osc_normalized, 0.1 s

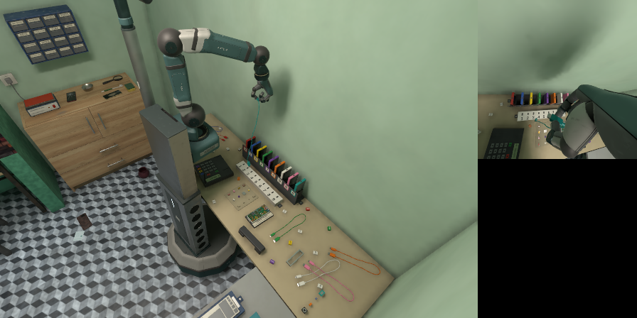R 338 -146 557, -29 38 -88, 60 -64 -48, 0, tips 17 34 106, 19 54 108, 7 45 63. Base. Camera -452 -838 1249, 48 49 -73, 73 -69 1

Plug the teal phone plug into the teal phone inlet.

[0.000, 0.000, 0.000, 0.000, 0.000, 0.000, 1.00, 0.000, 0.000, 0.000, 0.000, 0.000, 0.000, 0.000, 0.000, 0.000, 0.000, 0.000, 0.000]
